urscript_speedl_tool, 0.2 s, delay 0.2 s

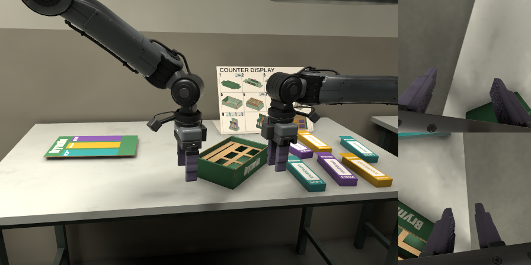R 221 375 798, 2 100 -1, 27 -2 -96, 32. L -20 380 764, 0 100 0, -27 0 96, 80. Base. Camera 481, 1 34 94, 100 -3 0

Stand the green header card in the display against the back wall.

speedl(in_tool([0.000, 0.000, 0.075, 0.00, 0.00, 0.00]), a=5) # right
rq_move(169) # right
speedl(in_tool([-0.001, 0.001, 0.075, 0.00, 0.00, 0.00]), a=5) # left
rq_move(38) # left
set_base([0.000, 0.000, 0.00])
